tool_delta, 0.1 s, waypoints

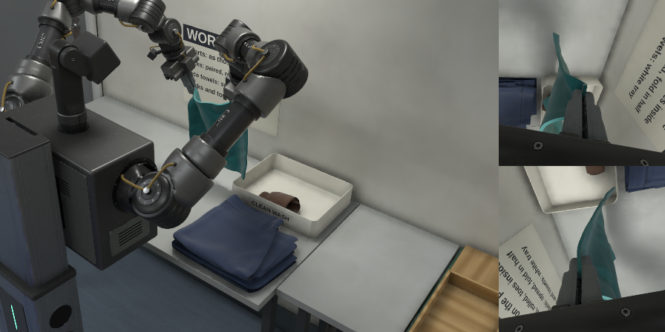R 17 767 1519, 3 92 39, -56 34 -76, 3. L -134 766 1628, 37 92 15, 55 -35 76, 3. Base. Camera 1847, 3 54 84, 100 -5 0

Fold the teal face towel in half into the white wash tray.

R500501499499499500497 L499501500500500500497 B500500500
